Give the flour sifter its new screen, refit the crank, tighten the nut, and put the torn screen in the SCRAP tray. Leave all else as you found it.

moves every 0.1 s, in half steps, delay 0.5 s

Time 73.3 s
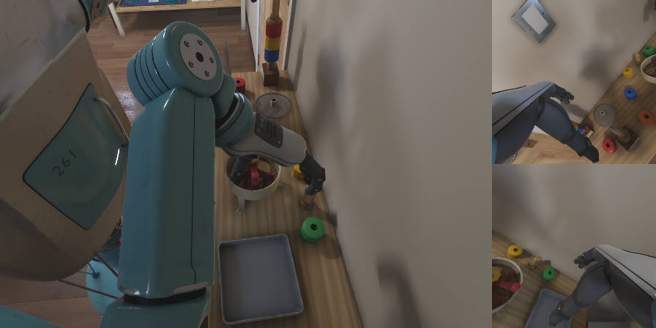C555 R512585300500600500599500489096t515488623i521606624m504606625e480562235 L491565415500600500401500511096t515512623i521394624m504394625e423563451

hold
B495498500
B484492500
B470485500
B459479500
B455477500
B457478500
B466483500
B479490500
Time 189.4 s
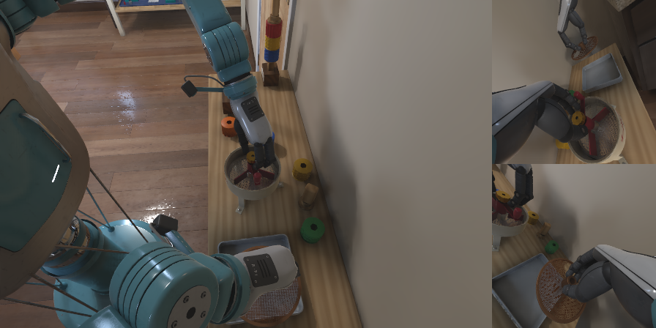C555 R508607268500600500594500533013t515532624i524560625m506560624e441556201 L504611332499600501436499577033t515477624i524429625m506430625e455539410

L502500498500376498500e547514403
L500500500502376498500
L498500500502376500500e534502391
L498502500502376502500e527470388
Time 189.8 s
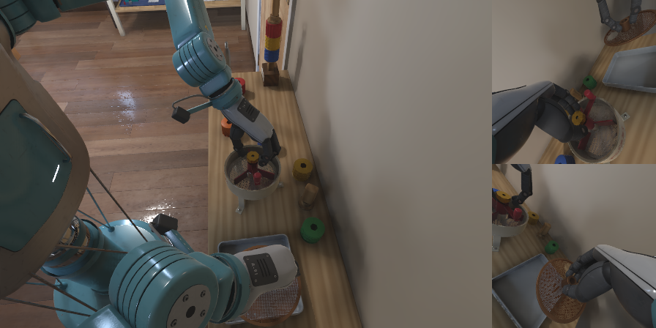C555 R508607268500600500594500533013t515532624i524560625m506560624e441556201 L505611333500600500404499527033t515477624i524429625m506429625e457546409

L500500500502376502500e519448385
L500498500502376500500e509472402
L500498500502378500500e501496418
L498502500500394502500e499502434
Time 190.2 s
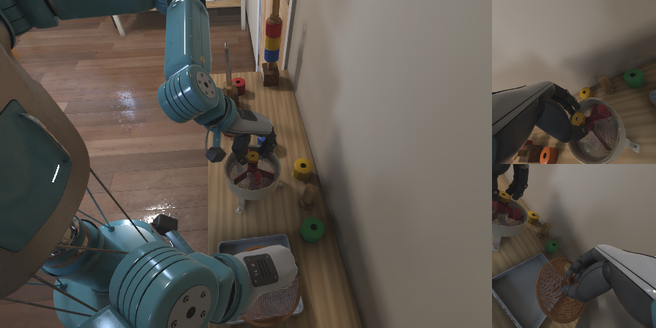C555 R508607268500600500594500533013t515532624i524560625m506560624e441556201 L505611333500600499419500442033t515477624i524429625m506429625e466550391

L500502498500416500500e498500449
L500500498500448500500
hold
hold
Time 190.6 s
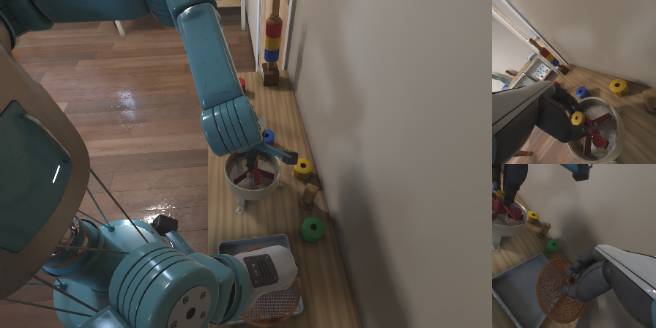C555 R508607268500600500594500533013t515532624i524560625m506560624e441557201 L505611333500600500496500400033t515477624i524429625m506429625e470544369

hold
Lt500498500i500502500m500502500
L502500500500502498500t500495500i500505500m500505500
L500500500500506498500t500495500i500505500m500505500
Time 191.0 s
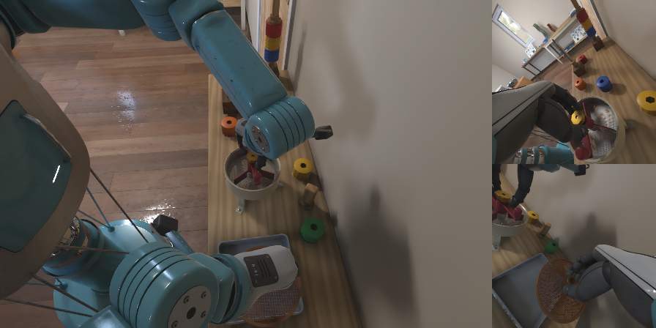C555 R508607268500600500594500533013t515532624i524560625m506560624e441556201 L505612332500600500546500411033t515477624i524429625m506429625e469544359

L500500500500512500500t500495500i500505500m500505500
L500500500500534500500t500496500i500505500m500505500
L500500500500562500500t500496499i500502499m500502499e500470520
L500500500500592500500t501487496i499506498m500506497
L502500500500612500500t502478492i498511496m500510495
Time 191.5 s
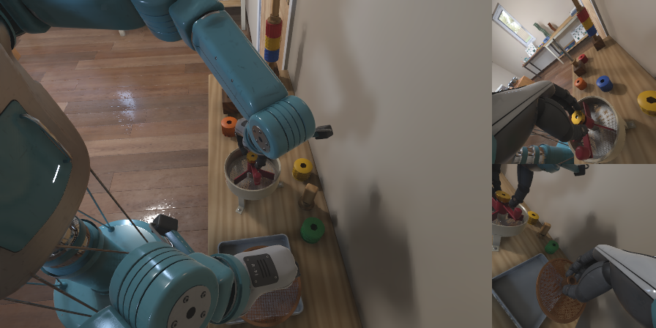C555 R508607268500600500594500533013t515532624i524560625m506560624e441556201 L505612332500600500546500411029t515475624i524431625m506432625e469544359

L502498500500620500500t502476491i498512496m500511495e493458566
L502498500500622500500t502476491i498513496m500512495e488456571
L502498500500622500500
L504498500498622500500e478472588
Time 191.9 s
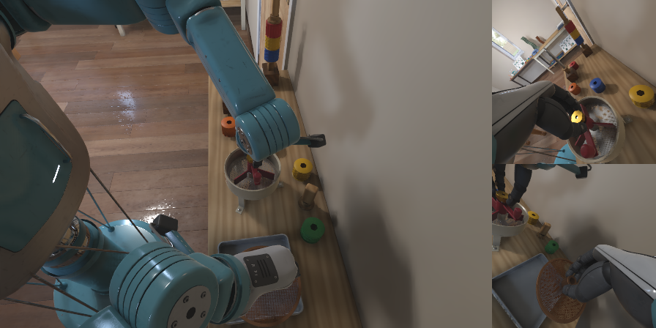C555 R508607268500600500594500533013t515532624i524560625m506560624e441556201 L505612332500600500522500403022t516472625i524435626m506436626e469541361

L504498500498622500500
L502498498498622500500e466510607
L502498498498622500500
L500498498498616500500
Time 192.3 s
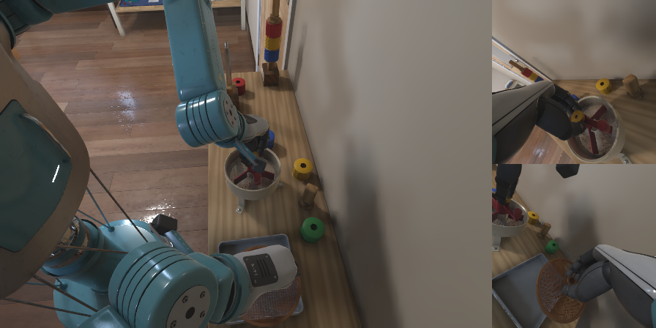C555 R508607268500600500594500533013t515532624i524560625m506560624e441556201 L504612332500600500441500419019t515470624i524436625m506437625e468533374

L500498498500592500500e476484537
L500498498498564500500
L500498498498550500500
L500498498500546500500
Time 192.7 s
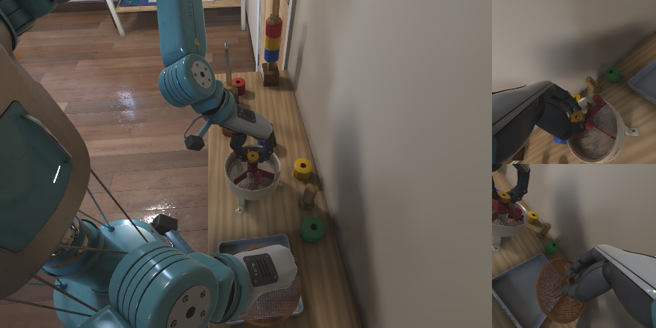C555 R508607268500600500594500533013t515532624i524560625m506560624e441557201 L504612333499600500400499495018t515470624i524436625m507437625e462530394

Re502500500 L500498498500546500500e500496496
L502498496500546498500e500538518
L500498496500548500500
L500498498500552500500t503475491m499509496e499578528
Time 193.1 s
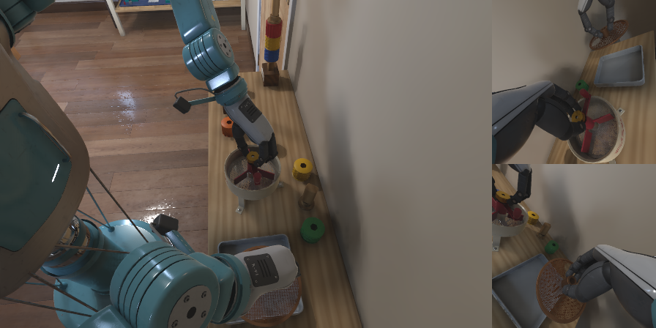C555 R508607268500600500594500533013t515532624i524560625m506560624e441556202 L504612333499600500419499559018t515470624i524436625m507437625e457528404

L500498498500552500500e500582520
L500498498500554500500e506578503
L500498498500574500500e514578479
L500500500500596500500
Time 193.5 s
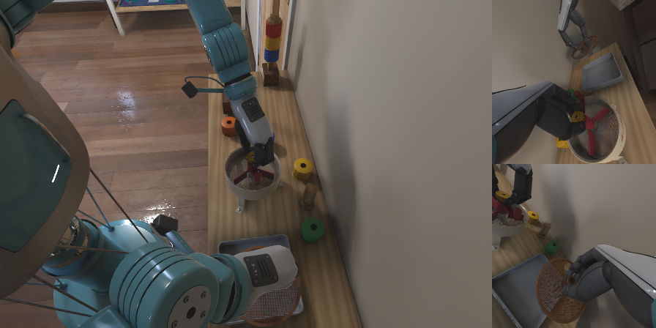C555 R508607268500600500594500533013t515532624i524560625m506560624e441556201 L505612333500600500443500582018t515471624i524437625m507438624e457529405

L500500500500612502500
L500500498502620502500
L498498498500610502500
L498498500500590502500e527496400
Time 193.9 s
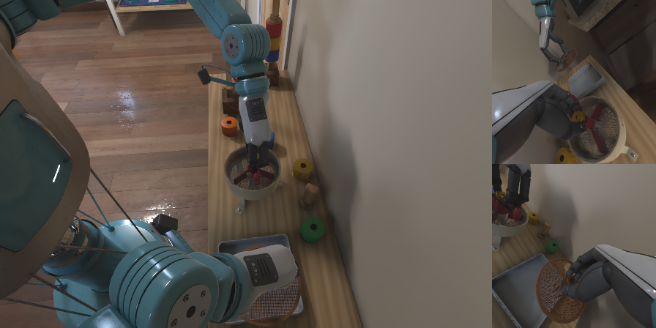C555 R508607268500600500594500533013t515532624i524560625m506560624e441556201 L505612333500600501477499597018t516471624i524437625m506438624e457545408

L498498500502558500500
hold
Lt500475491i498513496m500508497
hold
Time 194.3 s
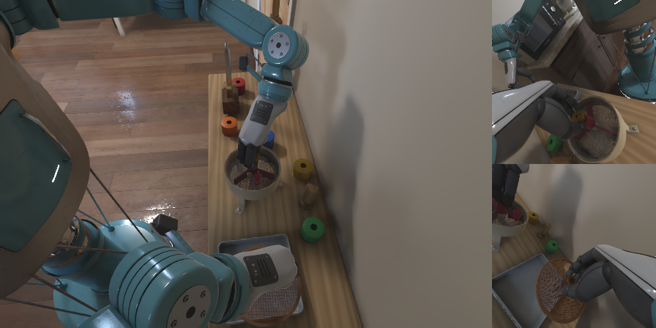C555 R508607268500600500594500533013t515532624i524560625m506560624e441556201 L505612332500600500551500586018t517470624i524436625m506438624e465555393

hold
hold
Lt500484495i499509498m500506498
Lt500496499i500502499m500501499
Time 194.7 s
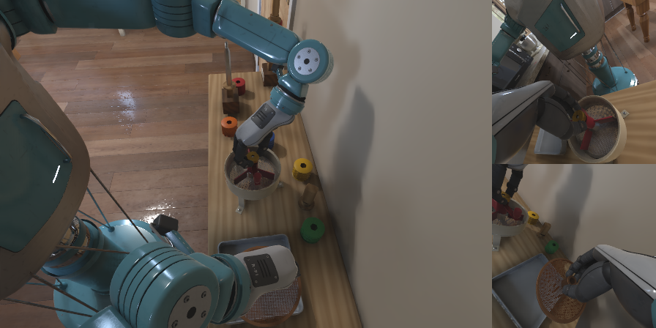C555 R508607268500600500594500533013t515532624i524560625m506560624e441556201 L505612332500600499583501556018t517470624i524436625m506438624e469554379

L498500500500496500500t500501500i500499500m500499500
L498500500500488500500t500501500i500498500m500499500
L500498502500466500500t500501500i500498500m500498500
L500498502500440500500t500501500i500497500m500497500e484492569
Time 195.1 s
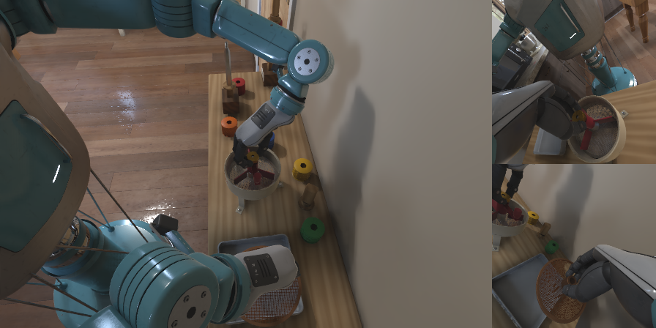C555 R508607268500600500594500533013t515532624i524560625m506560624e441556201 L505612332500600500583500556018t517470624i524436625m506438625e469554379

L500498502500412500500t500504500i500496500m500494500
L500498502500394500500
L500498502498390500500t499503500e455480600
L500498500498394500500t499501500
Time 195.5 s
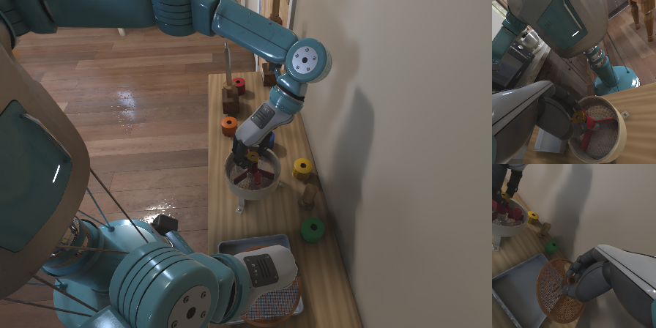C555 R508607268500600500594500533013t515532624i524560625m506560624e441556201 L505612332500600500579500561023t516473624i524434625m506436625e468554380

L498498500498408500500m500499501e470454551
L498498500498422500500
L500498500498430500500
L498500500498434500500e491472509
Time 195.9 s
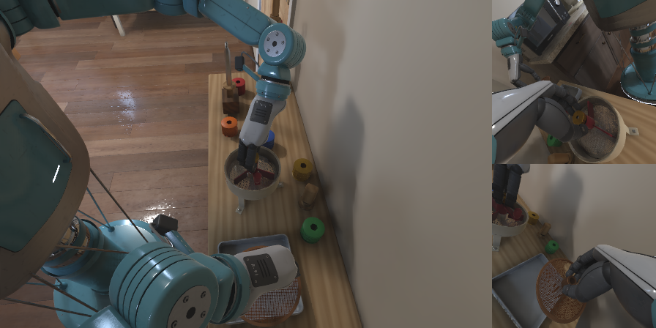C555 R508607268500600500594500533013t515532624i524560625m506560624e441556201 L505611333500600501525499597031t516477624i524430625m506431625e463553398

L498500500498434500500e493500509
L500500500498432500500
L502500500500432500500
L502498498500422500500
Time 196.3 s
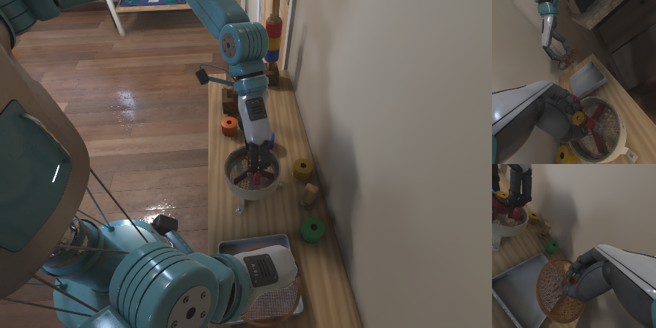C555 R508607268500600500594500533013t515532624i524560625m506560624e441556201 L505611333500600501462499593033t515477624i524430625m506429626e456544409

L500500498500406500500
L500500498500392498500
L502500498500386498500e543512422
L502500500500382500500
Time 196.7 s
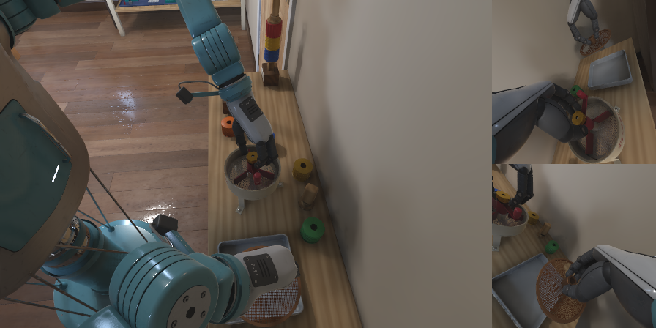C555 R508607268500600500594500533013t515532624i524560625m506560624e441556201 L504611333499600500424500565033t515477624i524430625m506429626e455542411

L500500500502382500500e539516402
L498500500502382500500e532514399
L498502500502382502500e524488396
L498502500502382502500e516458395
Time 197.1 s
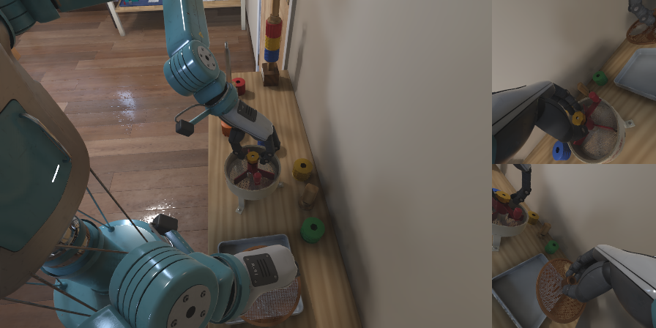C555 R508607268500600500594500533013t515532624i524560625m506560624e441556201 L505611332500600499400500501033t515477624i524430625m506429626e460545404

L498502500502382500500e509462400
L500500498502392500500
L500500500500412500500e500508446
L498502500500440500500
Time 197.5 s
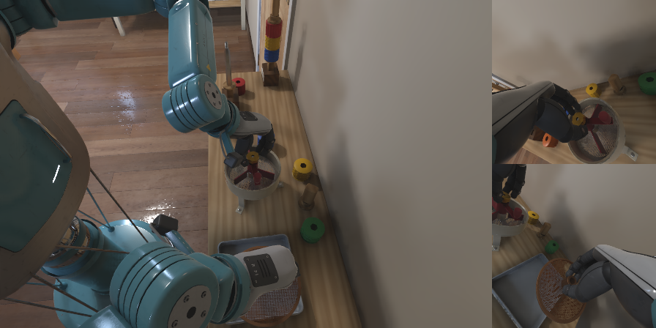C555 R508607268500600500594500533013t515532624i524560625m506560624e441556201 L505611332501600499434500425033t515477624i524430625m506429626e468548385

L500500500500472500500e498496484
hold
hold
hold
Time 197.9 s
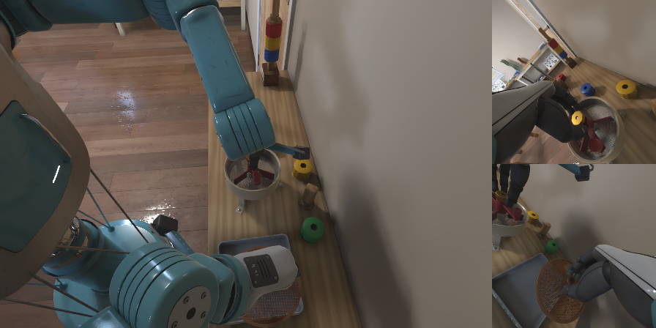C555 R508607268500600500594500533013t515532624i524560625m506560624e441556201 L505611332500600500509500400033t515477624i524430625m506429626e470543366

L500500500500502500500t500494500i500505500m500506500
hold
L500500500500506500500t500495500i500506500m500506500
L500500500500512500500t500495500i500506500m500505499
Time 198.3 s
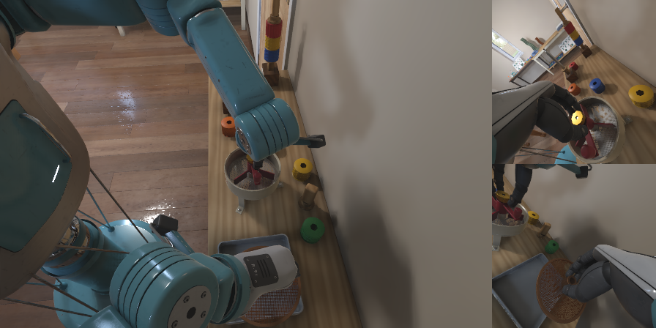C555 R508607268500600500594500533013t515532624i524560625m506560624e441556201 L505612332500600500528500404033t515477624i524430625m506429626e470543361

L500500500500534500500t500495498i499502499m500504498
L500500498500558500500t501484495i498506497m500508496
L500500500500584500500t502475491i498511496m500512495
L500498500500602500500t501474490i498513496m499513494e494458556
L500498500500610500500t501473490m499514494
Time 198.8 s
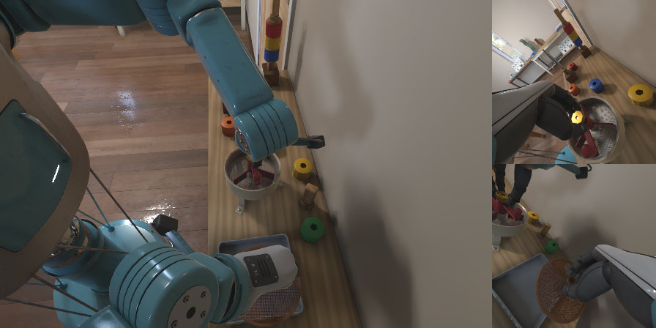C555 R508607268500600500594500533013t515532624i524560625m506560624e441556201 L505612332500600500526500403023t516472625i524435626m506434626e470543361

L502498500500612500500
L500498500500612500500e480468584
L500498500500610500500
L502498500500610500500e469482593
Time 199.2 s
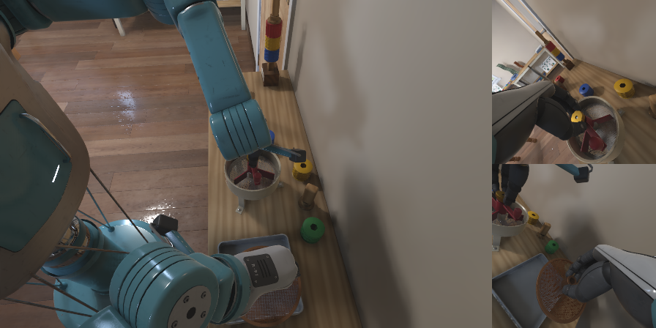C555 R508607268500600500594500533013t515532624i524560625m506560624e441556201 L505612332500600500486500401019t516470624i524437625m506436625e469540367

L502500500498612502500
L502500502498612502500e461512594
L502500502500608500500
L502500500500588500500
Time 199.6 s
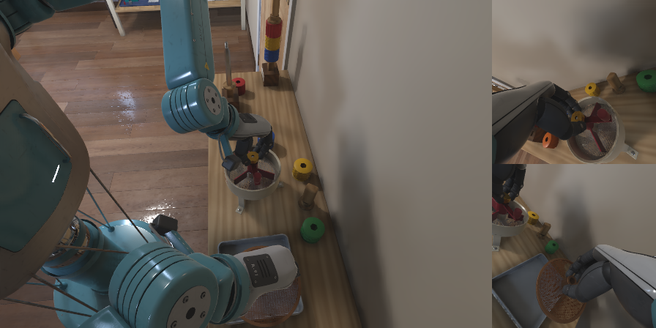C555 R508607268500600500594500533013t515532624i524560625m506560624e441556201 L505612332500600500418500442018t516470624i523438625m506437625e467532381

L502500500498564500500
L502500500498552500500
L502500500500550500500t500476491i499510497m500512495
L504500500500550500500t499480493i499508497m500510496e500508504
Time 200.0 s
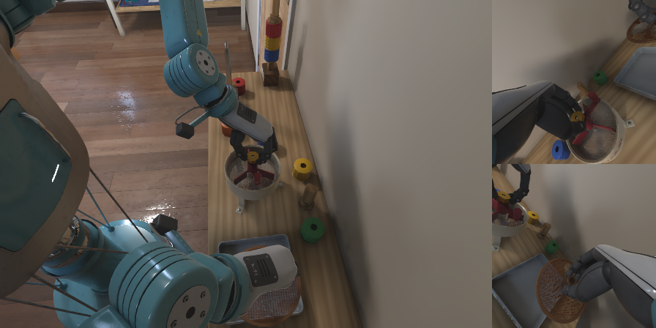C555 R508607268500600500594500533013t515532624i524560625m506560624e441556201 L504612332499600500402499520018t516470624i523438625m506436625e460531400

L504500500500550500500t500477491i499509497m500511495e500546518
L504500500500550500500t500474490i498510497m500512495e500566522
L504500500500552500500t500473489i498511496m500513494e502572514
L502500498500558500500m500512495e506574503
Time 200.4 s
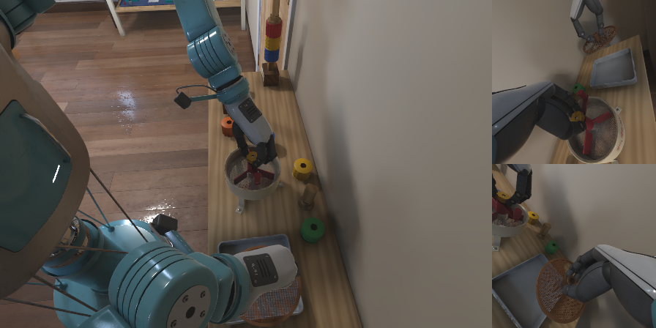C555 R508607268500600500594500533013t515532624i524560625m506560624e441556201 L504612332500600500426500567018t516470624i523438625m506436625e457530406

L502500498500576500500t497473489e516580480
L502500500500596500500
L500500500500608500500
L500500498500610500500t492474489i498513495
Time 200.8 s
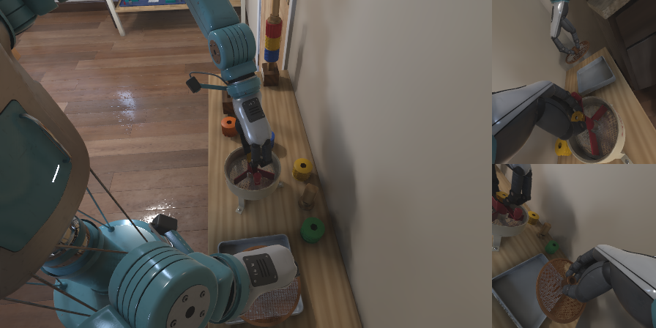C555 R508607268500600500594500533013t515532624i524560625m506560624e441556201 L504612333500600500455500589018t517470624i524438625m506437625e456536408

L498500498502598502500
L498500498502576502500t486475490i498514495m501509496
L494500499502546502500
hold
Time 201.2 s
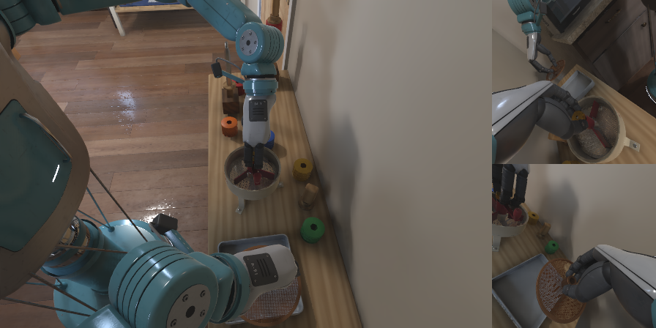C555 R508607268500600500594500533013t515532624i524560625m506560624e441556201 L505612333500600500507500600017t521469624i524436625m506438625e459551405

Lt488475489i498516495m501506497
hold
Lt495481493i499512496m500504498
Lt496493498i500504499m500501499
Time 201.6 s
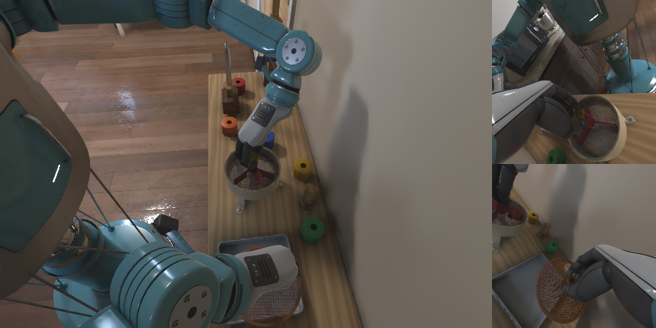C555 R508607268500600500594501533013t515532624i524560625m506560624e441556201 L506612332500600499567500574016t522468623i524434625m505441624e467555387

L494500503502502502500t500501500i500499500m500499500
L494500503502500502500t499501500m500498500
Lt499502500i499498500m500498500e500494504
L494500503502500502500t499502500i500498500m501497500
Lt497505500i500495500m501492501
Rt502509497m501497499 Lt494505500i500497500m501491501
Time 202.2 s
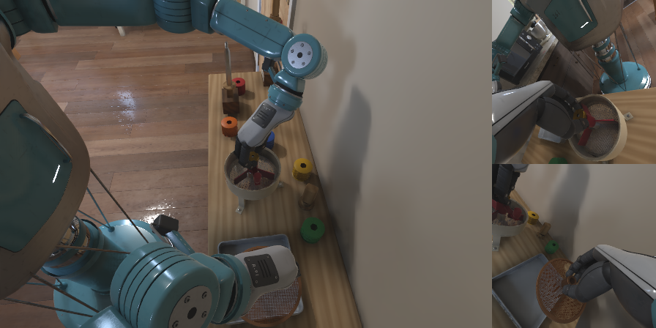C555 R508607268500600500594500533013t515532624i524560625m506560624e441556201 L506612332501600499572500569017t523469624i524434625m505441624e467555384

Lt494504500i500499500m501492501
Lm501497500
Lt497500500m500499500
R500502502 L500498500t498502500i500499500m500499500
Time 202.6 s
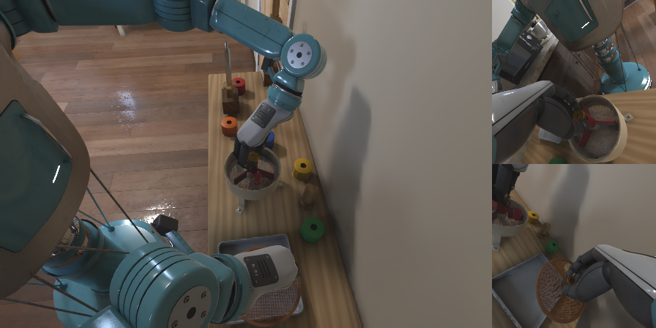C555 R508607268500600500594500533013t515532624i524560625m506560624e441556201 L505612332500600499572500570022t523472624i524432625m505438624e467554385

R499516508 L500486500
R498534516 L500470500
R497558528 L500450500
R496576536t500508498 L496434502m500499500
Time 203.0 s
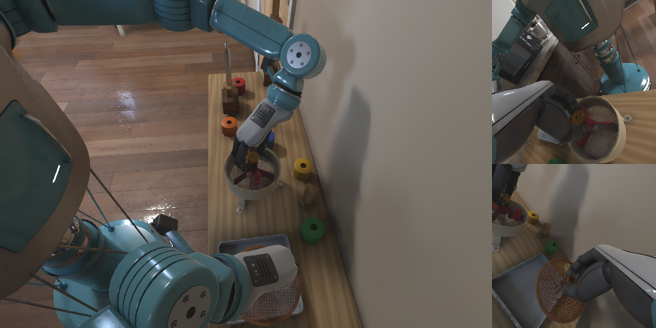C555 R508607268500600500594500533013t516532624i524561625m507561624e441556201 L505612332500600500572500570033t517477624i524429625m506429625e467554385

R494588534 L487428509
R495588526t500509498i498495499 L478430516500498500500e490460535
R498574516t500510497i498494498m500496498 L463438522
R499556506t500512497i498493498m500495498 L455450527
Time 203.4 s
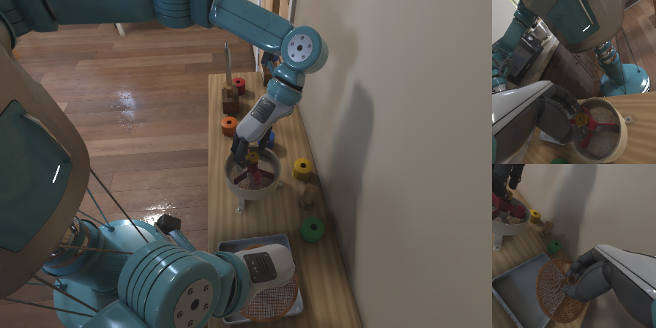C555 R508612270500600500594500533013t516532624i524561625m507561624e442558203 L505608332500600500572500570035t515479624i524428625m506428625e467553385

R500542500t500512496 L461466524
R500532500 L474478517
R500518500t501512496m499494498 L487488509
hold
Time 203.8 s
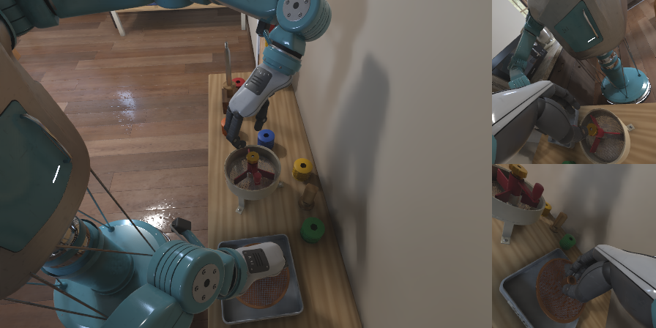C555 R507630277499600500594501533013t516532624i524561626m507561625e444567208 L501593335500600500571500570036t515479624i524428625m506427625e466546390

hold
hold
Rt500506499i499497499m500497499
Rt499500500i501500500m501500500
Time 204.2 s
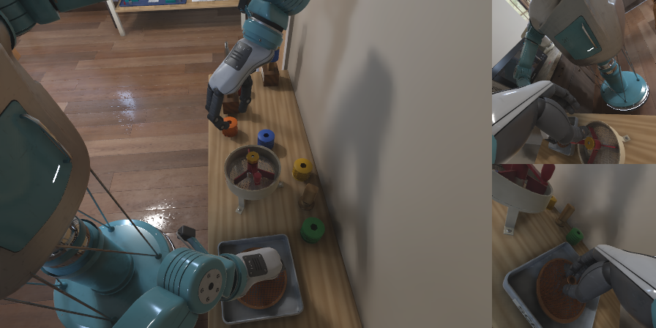C555 R507638277499600500594501533013t515533624i524561625m507561625e443572211 L494586339500600500571500570036t515479624i524428625m506427625e462542399

Rt500499500i500501500m500501500
Rt500499500i500502500m500502500
Rt500498500i499502500m500502500
Rt500498500i500503500m500503500
Rt500492500i500509500m500509500
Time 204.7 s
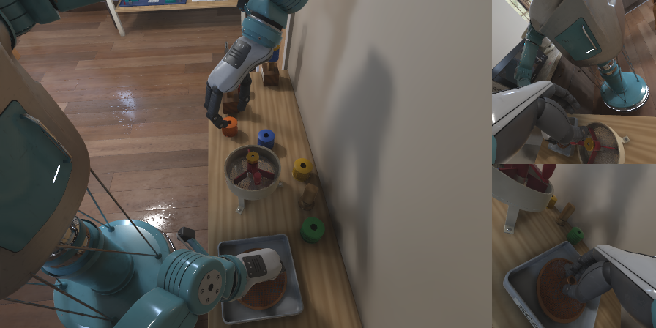C555 R507639277500600500594500533013t515532624i523561625m506561625e443573211 L494586339500600500571500570036t515479624i524428625m506427625e462542400

Ri500509500
hold
hold
Rt501499500
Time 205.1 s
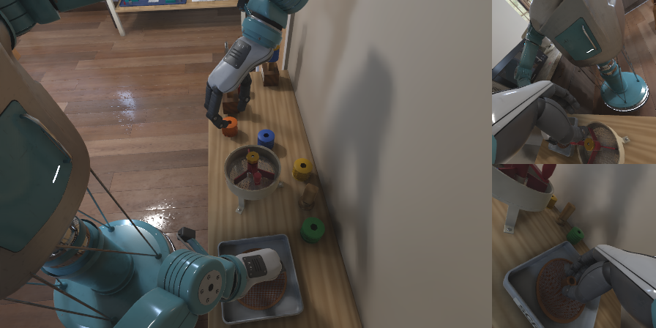C555 R507639277500600500594500533018t515530624i524563626m506563625e443573211 L494586339500600500571500570036t515479624i524428625m506427625e462542400

hold
R500492500t500499500
R500474500t500499500
R500452500
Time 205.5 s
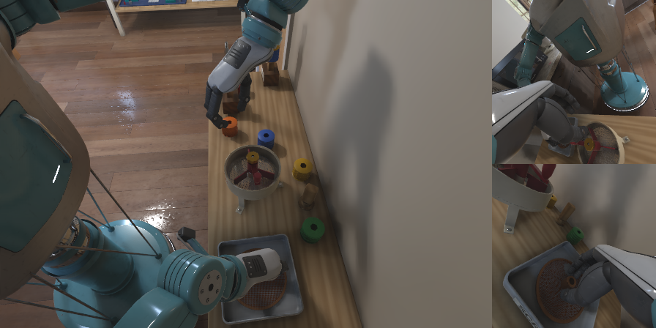C555 R507639277500600500594500533034t515523624i524572626m506571625e443573211 L494586339500600500571500570036t515479624i524428625m506427625e462542400

R500434502
R500420500
R500412500
R500418500
R500438500
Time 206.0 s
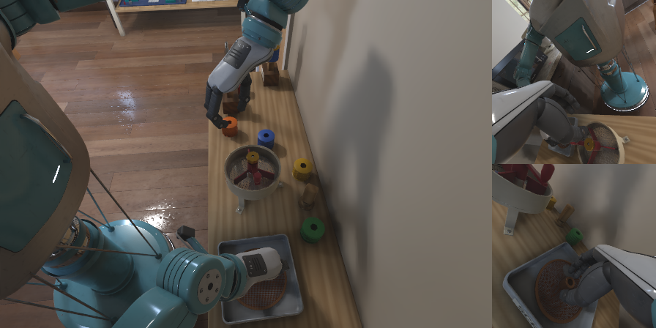C555 R507636277500600500594500533035t515522624i523573626m506572625e443572210 L494586339500600500571500570036t515479624i524428625m506427625e462542400

R500462500
R500484500
hold
hold
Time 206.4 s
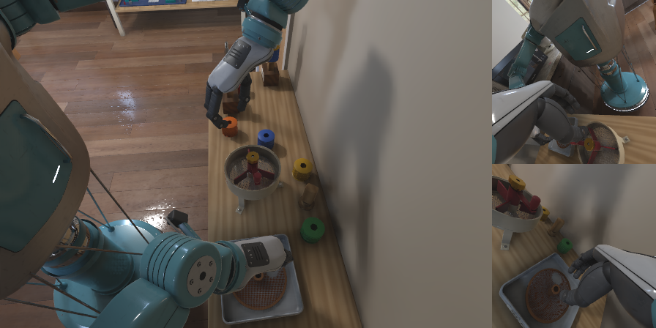C555 R507620277500600500594500533036t515521624i523573626m506572625e444564208 L494586339500600500571500570036t515479624i524428625m506427625e462542400

hold
hold
hold
hold
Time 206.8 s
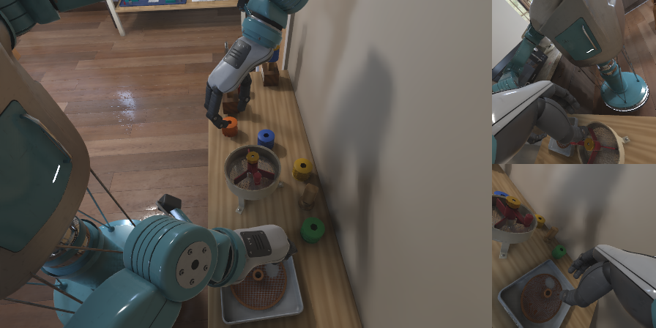C555 R507611277500600500594500533036t515521624i523573626m506572625e445559207 L494586339500600500571500570036t515479624i524428625m506427625e462542400

hold
hold
hold
hold
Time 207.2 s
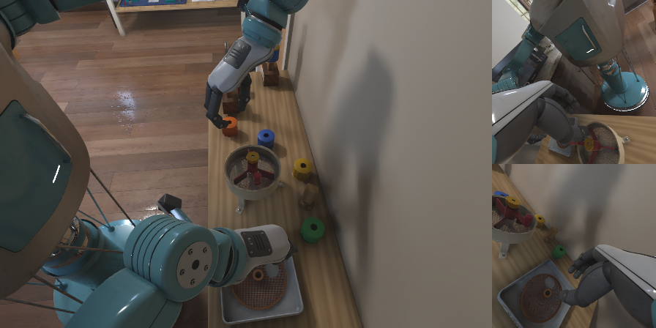C555 R507611277500600500594500533036t515521624i523573626m506572625e445559207 L494586339500600500571500570036t515479624i524428625m506427625e462542400

hold
hold
hold
hold
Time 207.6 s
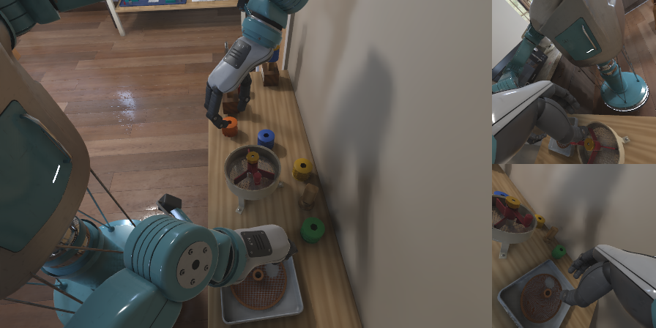C555 R507611277500600500594500533036t515521624i523573626m506572625e445559207 L494586339500600500571500570036t515479624i524428625m506427625e462542400

done
